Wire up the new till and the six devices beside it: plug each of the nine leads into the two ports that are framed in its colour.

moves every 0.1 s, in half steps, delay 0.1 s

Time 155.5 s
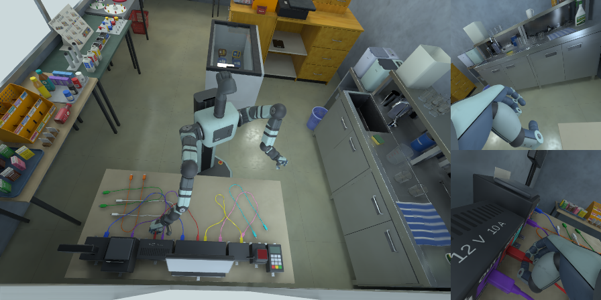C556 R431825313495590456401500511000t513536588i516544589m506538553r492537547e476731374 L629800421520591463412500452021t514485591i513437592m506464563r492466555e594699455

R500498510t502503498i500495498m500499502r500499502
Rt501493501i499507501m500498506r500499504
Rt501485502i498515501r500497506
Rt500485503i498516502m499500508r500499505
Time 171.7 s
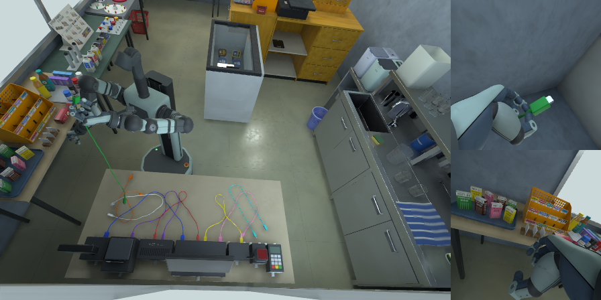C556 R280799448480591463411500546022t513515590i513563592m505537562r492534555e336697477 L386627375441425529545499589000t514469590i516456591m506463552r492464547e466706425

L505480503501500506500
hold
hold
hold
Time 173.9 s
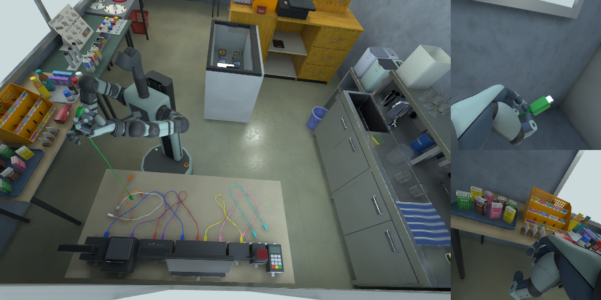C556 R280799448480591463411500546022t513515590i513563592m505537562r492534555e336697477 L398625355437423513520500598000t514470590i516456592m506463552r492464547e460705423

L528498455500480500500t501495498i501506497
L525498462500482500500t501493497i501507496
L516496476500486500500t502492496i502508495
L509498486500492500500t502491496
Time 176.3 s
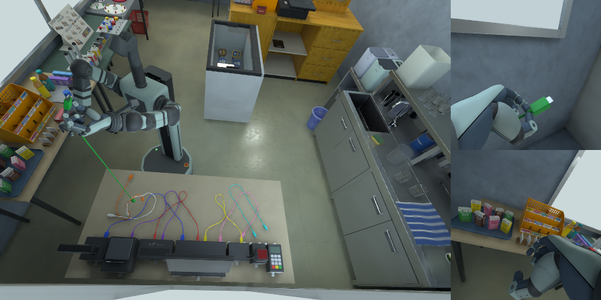C556 R280775448480591463411500546022t513515590i513563592m505537562r492534555e336672478 L405601342436423502503500600000t514470590i516456592m506463552r492464547e452681421

R498462502e499464496 L497460507e495462497
R499462504e497464496 L497460507e495464497
R499460504e497464496 L499460504e495462497
R500466502e496466491 L499466506e505464497
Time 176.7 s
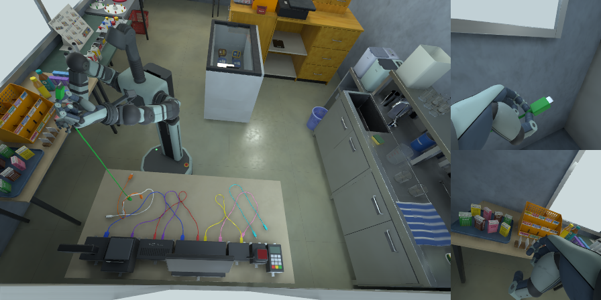C556 R280766448480591463411500546022t513515590i513563592m505537562r492534555e336663478 L405592342436423502503500600000t514470590i516456592m506463552r492464547e452672421

R500480502e495478487 L499478506e512472498
L499490506
R498498502
hold
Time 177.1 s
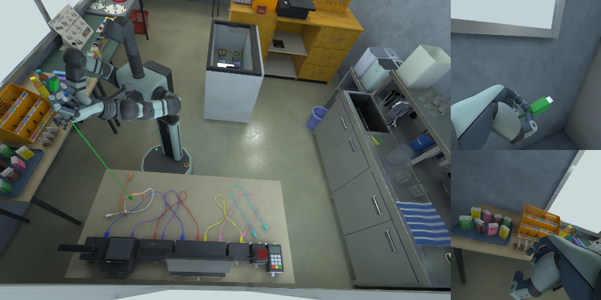C556 R280763448480591463411500546022t513515590i513563592m505537562r492534555e336660476 L405588342436423502503500600000t514470590i516456592m506463552r492464547e454669421

hold
hold
hold
hold
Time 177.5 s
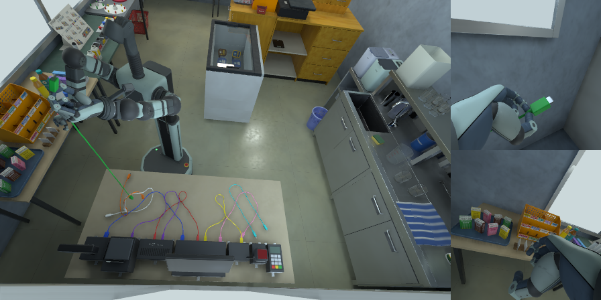C556 R280762448480591463411500546022t513515590i513563592m505537562r492534555e336660477 L405588343436423502503500600000t514470590i516456592m506463552r492464547e454668421

hold
hold
hold
hold
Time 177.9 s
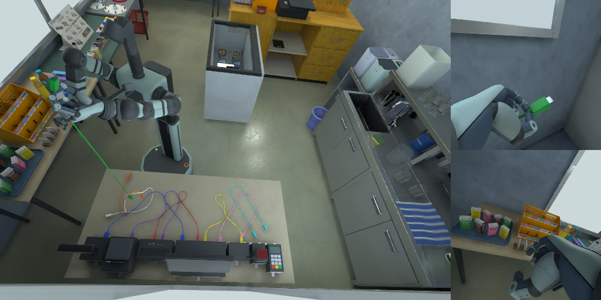C556 R280762448480591463411500546022t513515590i513563592m505537562r492534555e336660477 L405588342436423502503500600000t514470590i516456592m506463552r492464547e454668421

hold
hold
hold
L495498513
L490498522
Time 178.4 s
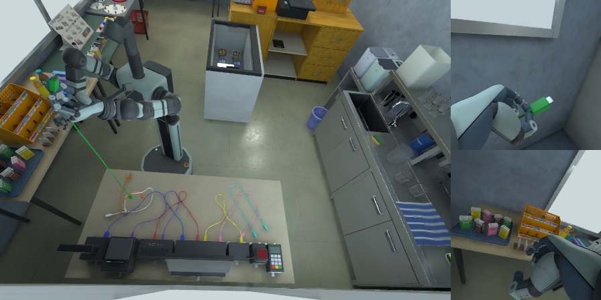C556 R280762448480591463411500546022t513515590i513563592m505537562r492534555e336660477 L405588343436423502503500600000t514470590i516456592m506463552r492464547e454668421

L483498538
L478498552
L472498563
L468500570
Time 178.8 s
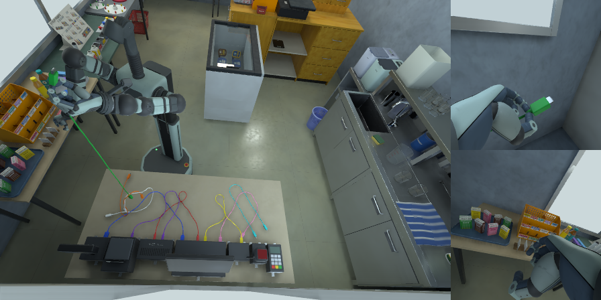C556 R280762448480591463411500546022t513515590i513563592m505537562r492534555e336660477 L401588351436423502503500600000t514470590i516456592m506463552r492464547e462667426

L466498572
L467498568
L470498563
L476498552
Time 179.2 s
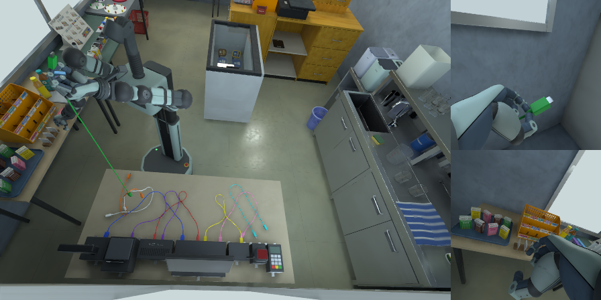C556 R280762448480591463411500546022t513515590i513563592m505537562r492534555e336660477 L394588365436423502503500600000t514470590i516456592m506463552r492464547e467665431

L481498539
L487498527
L493498516
L498498509498500500500
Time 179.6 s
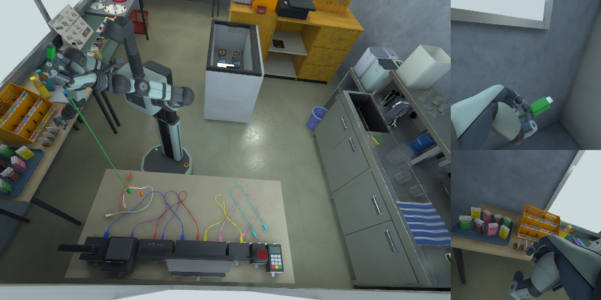C556 R280762448480591463411500546022t513515590i513563592m505537562r492534555e336660477 L391588372436423502503500600000t514470590i516456592m506463552r492464547e468664432

L499498504
hold
hold
hold
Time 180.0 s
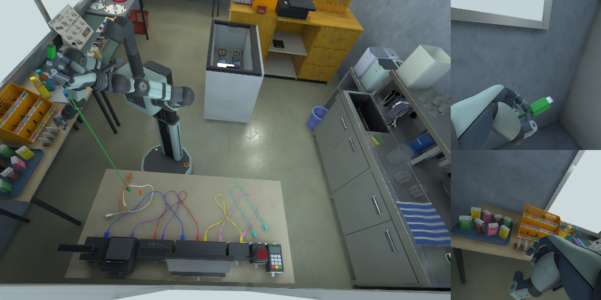C556 R280762448480591463411500546022t513515590i513563592m505537562r492534555e336660477 L391588372436423502503501600000t514470590i516456592m506463552r492464547e468664432

hold
hold
R499504504 L499502504
R499514504e498516498 L499512504e497516496
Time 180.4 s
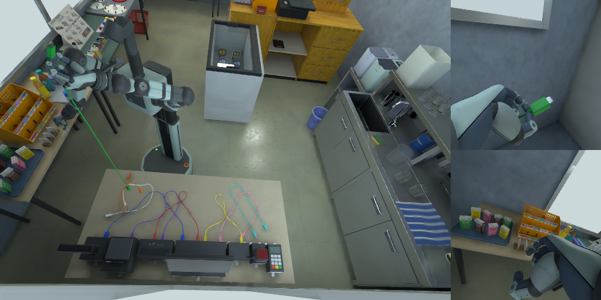C556 R280762448480591463411500546022t513515590i513563592m505537562r492534555e336660476 L391588372436423503503501600000t514470590i516456592m506463552r492464547e469664432

R500526502e500530500 L499526504e495530497
R500538502e500540498 L499536504e497540496
R498548502e496548493 L499544506e502542498
R499550504e496550491 L499550504e502544498
